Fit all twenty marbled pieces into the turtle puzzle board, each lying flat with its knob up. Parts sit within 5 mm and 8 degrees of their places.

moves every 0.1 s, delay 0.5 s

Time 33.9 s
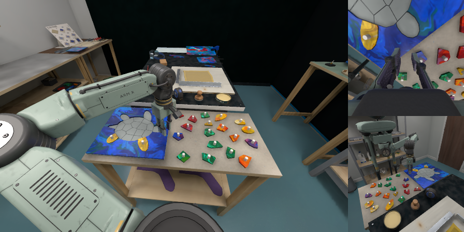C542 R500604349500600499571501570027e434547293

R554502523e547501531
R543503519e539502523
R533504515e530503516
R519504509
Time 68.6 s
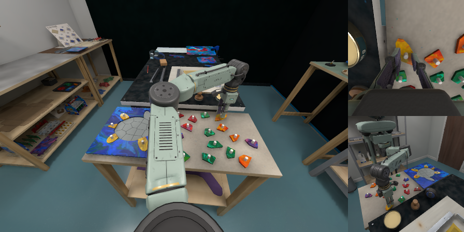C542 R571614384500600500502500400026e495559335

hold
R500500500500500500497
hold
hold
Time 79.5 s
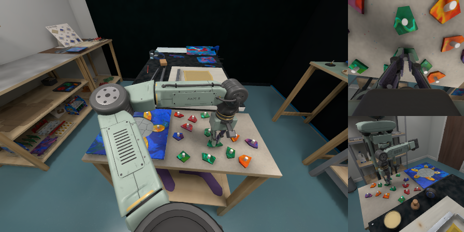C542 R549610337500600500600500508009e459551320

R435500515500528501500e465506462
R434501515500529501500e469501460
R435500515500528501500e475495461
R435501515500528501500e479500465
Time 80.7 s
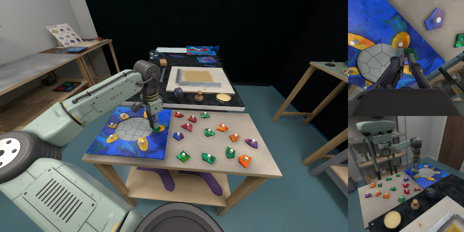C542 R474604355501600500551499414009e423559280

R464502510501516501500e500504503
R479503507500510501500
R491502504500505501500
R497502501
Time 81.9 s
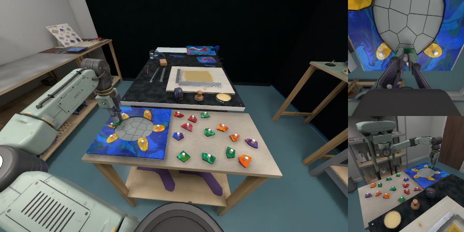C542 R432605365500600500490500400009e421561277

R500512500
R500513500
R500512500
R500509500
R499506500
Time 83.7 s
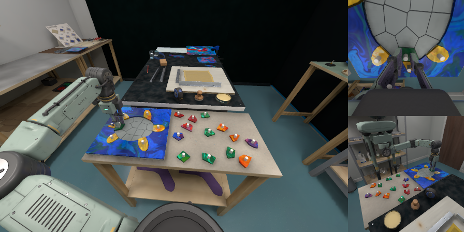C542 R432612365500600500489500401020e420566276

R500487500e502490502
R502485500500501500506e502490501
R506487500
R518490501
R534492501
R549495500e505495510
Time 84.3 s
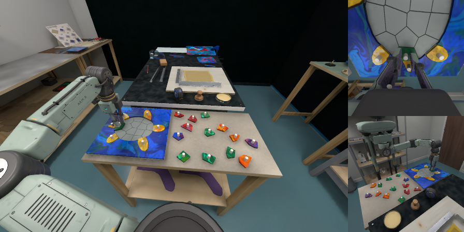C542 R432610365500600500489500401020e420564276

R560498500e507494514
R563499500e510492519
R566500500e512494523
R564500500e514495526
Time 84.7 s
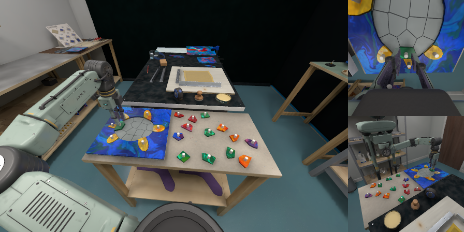C542 R438605365500600501488500401026e421562278

R565500500e517495529
R565500500e520494530
R565500500e524493532
R564500500e526494532
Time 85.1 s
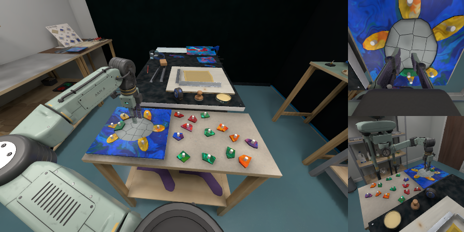C542 R463604365499600500488500401026e425558286

R561501500e528496532
R553503500e526498528
R543504501e523497522
R528504501500500499500
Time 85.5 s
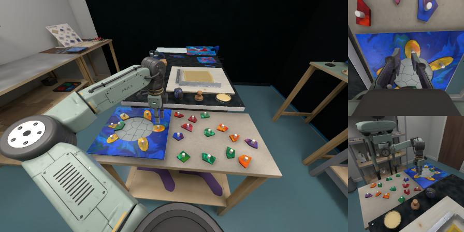C542 R494604365499600500488500401026e434555299

R515504500
R506503500
hold
hold
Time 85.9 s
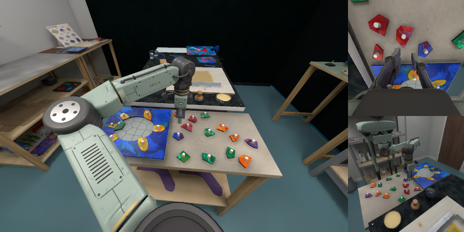C542 R516605365499600500488500401026e445554311

hold
hold
hold
hold
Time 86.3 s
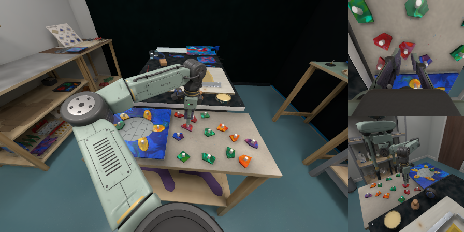C542 R522606365500600500488500401026e448554313

hold
R500504500
R500509500
R500515500
R499519500
R499516500
R500511500500500500481
R500506500
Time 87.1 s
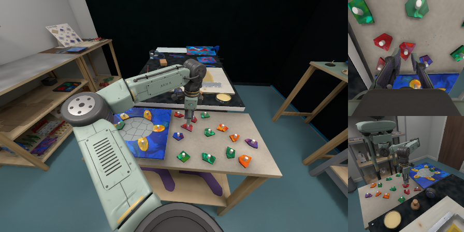C542 R522607365500600500488500401026e448555313

hold
R500500500
hold
hold
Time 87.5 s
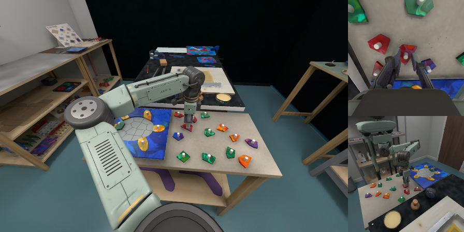C542 R521614365500600500488500401026e447559314

hold
R500500500500500500497
hold
hold
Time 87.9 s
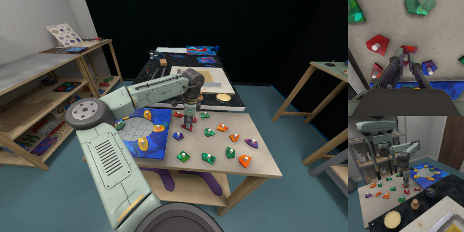C542 R521615365500600500488500401010e447559314

hold
hold
R500499500
R500497500e501494499
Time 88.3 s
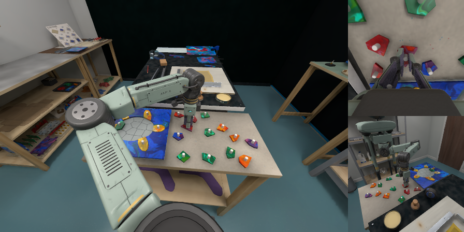C542 R521615365500600500488500401009e447559314

R499493500
R496483499
R490475499500501500500
R475476497500502500500
R460482494500503500500e477495475
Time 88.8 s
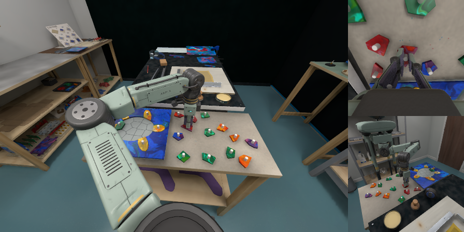C542 R522615365500600500488500401009e447558314

R447490492500504500500e470499467
R442496491500504500500e469504464
R440499491499504500500e470508463
R437501491499505500500e473508462
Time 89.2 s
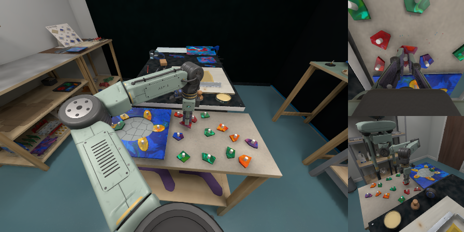C542 R516606364500600500486500401009e444555310

R438500491500505501500e477508463
R439500491500504501500e480508464
R439500491500504501500e483508466
R439500491500504500500e487498465
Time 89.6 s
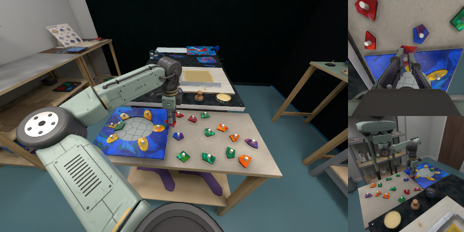C542 R493604361501600500481500402009e431556295

R441501491500504500500e491490466
R445501491500504501500e494493474
R454501493500504501500e495501481
R467502495e496505488
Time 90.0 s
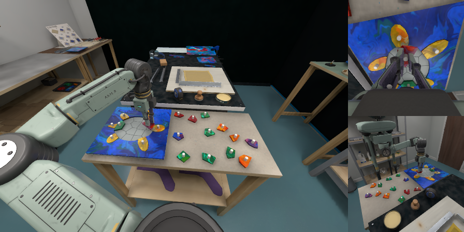C542 R466604357500600500474501403009e422560279

R479502497500501501500e498502493
R491502499500501501500
R498501500
hold
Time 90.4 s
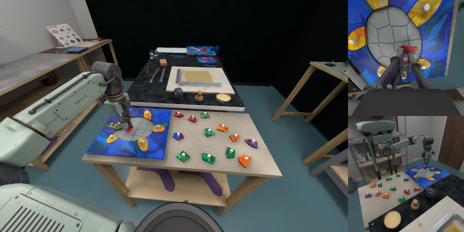C542 R443604353501600500468501405009e419559267

R500500500
hold
hold
hold
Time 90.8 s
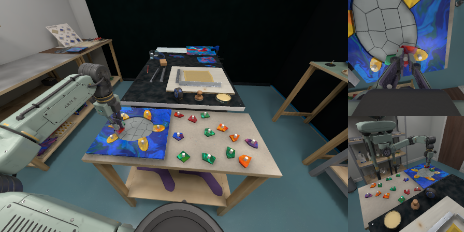C542 R437605352500600500467500406009e418559265

hold
R500504500
R500508500500501500500
R500512500
R500513500
R500512500
R500509500
R499507500
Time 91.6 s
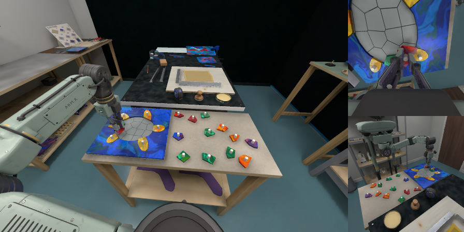C542 R437607352500600500466500406009e418560265

R498505500500501500500
hold
hold
hold
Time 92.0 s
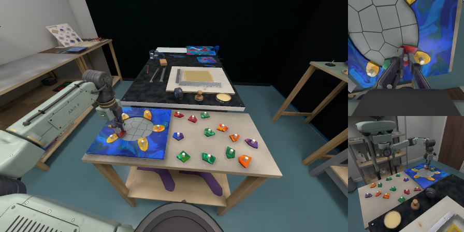C542 R437611352500600500466500406009e417563265

R500500500500500500511
hold
hold
hold
hold
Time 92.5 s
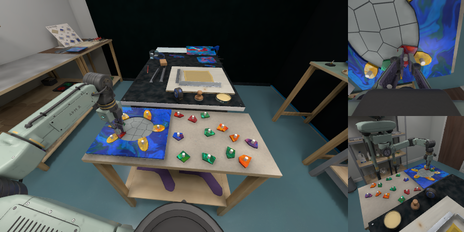C542 R436613352500600500465500406009e417564265

hold
hold
hold
R500499500
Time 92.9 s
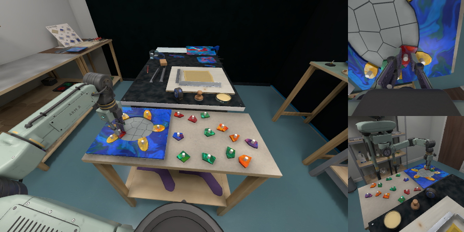C542 R436613352500600500465500406020e417564265

R500496500
R500492500
R500487500e502489500
R502485501500500500506e502490501
R506486502e502493503
R517490505e503495509
R532493510e506493518
R547495516e509492527
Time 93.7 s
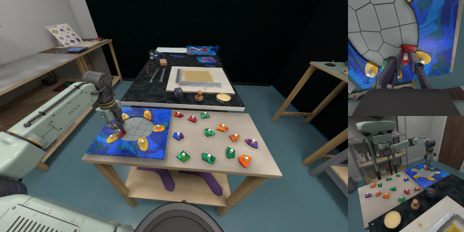C542 R437610352500600500465500406020e417562265

R557498519e512493534
R562499520e516493539
R563500520e519493540
R563500520e521495540
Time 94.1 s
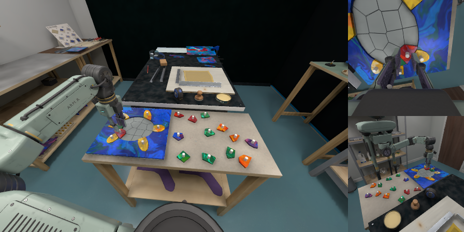C542 R442605354500600500465500406026e419559269

R563500520e525495542
R562500520e529496542
R561500520e532496541
R561500520e536496540
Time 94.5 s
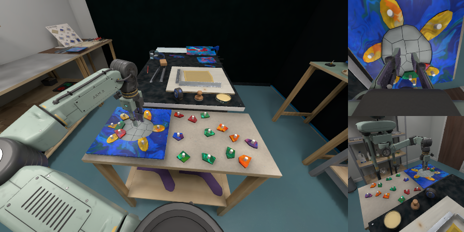C542 R466604362500600500465500406026e425556285

R562500520e539497538
R562500520e542499536
R562500520e545500534
R560501520e547501531
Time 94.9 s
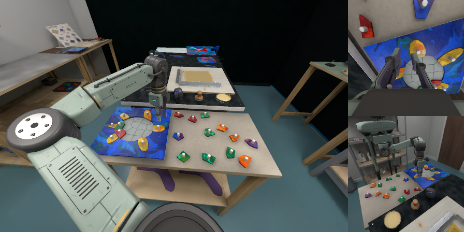C542 R493604370500600500465500406026e438554303

R557502519e548502527
R551503517e545503522
R541504513e536505516
R526504509e523503509
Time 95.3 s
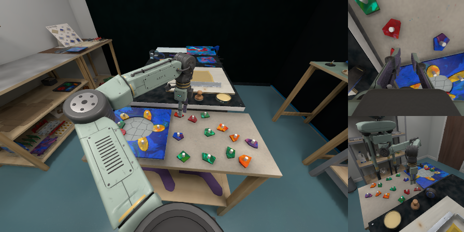C542 R520604379500600500465499406026e457553320

R514504505
R505503503
hold
hold
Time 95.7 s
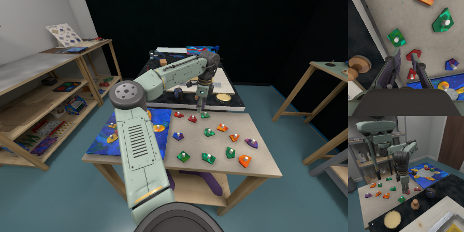C542 R545605387499600500465499406026e476554329

hold
hold
R500500500
hold
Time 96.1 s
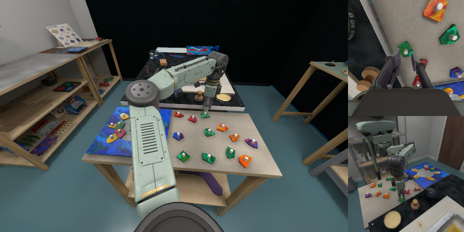C542 R549606388500600500465500406026e480555331

hold
R500504499
R500508499
R500515499
R500519499
R500517500
R500511500500500500481
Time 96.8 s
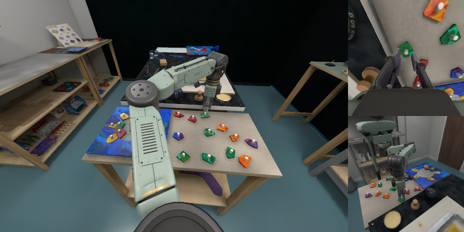C542 R549607388500600500465500406026e479555331

R500506500
hold
hold
hold
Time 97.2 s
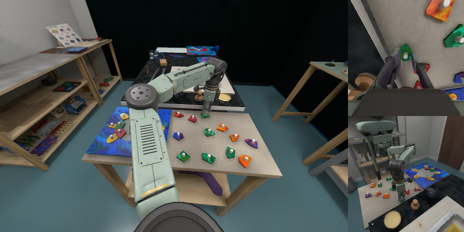C542 R549614388500600500465500406026e478559331

hold
hold
R500500500500500500497
hold
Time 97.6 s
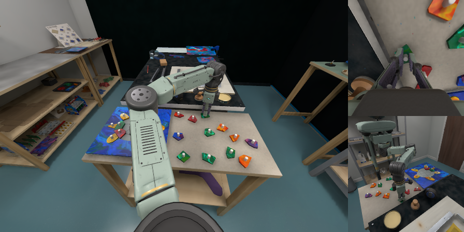C542 R549615388500600500465500406010e478559331

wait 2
R500497500
R500493499e500493498
R496483498e497488496
R489475496500501500500e492487494
R474475490500503500500e477487488
R459482483500505500500e462491482
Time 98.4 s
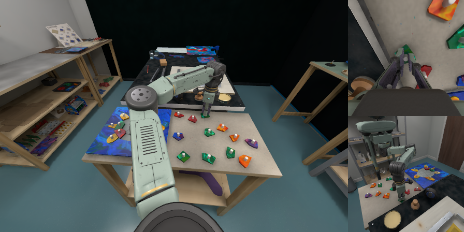C542 R549615388500600500465500406010e478559331

R446490478499507500500e450494474
R439496475499508500500e446499469
R437499474499508500500e446501464
R436500473499508500500e449504461
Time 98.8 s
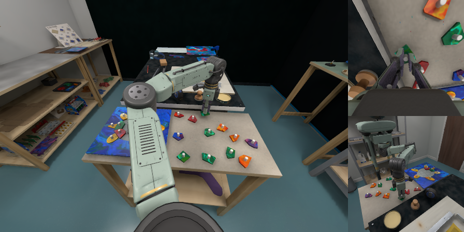C542 R545607386500600500464500407010e474554328

R436501473499508500500e453506458
R434501473499508500500e456507455
R435500474499508500500e461508454
R436500474499508501500e466508453
